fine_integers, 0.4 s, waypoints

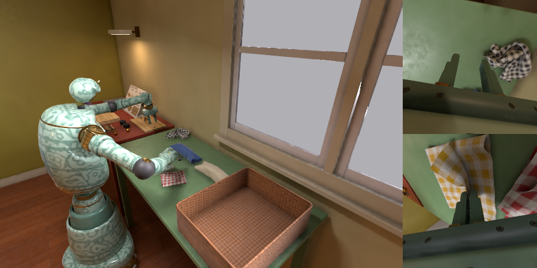R 435 -216 24, 3 67 -74, -3 -74 -68, 3. L 602 218 161, 17 1 -99, 98 -8 17, 37. Base. Camera -78 -1315 819, 55 72 -43, 79 -61 0
43491,-21610,2386,-24000,529,-178,332,60207,21804,16060,22218,20554,1983,3673,0,0,0

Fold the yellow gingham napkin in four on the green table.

43527,-20949,2871,-24003,600,-139,1432,60213,21806,16055,22217,20553,1981,3673,-2,7,-1
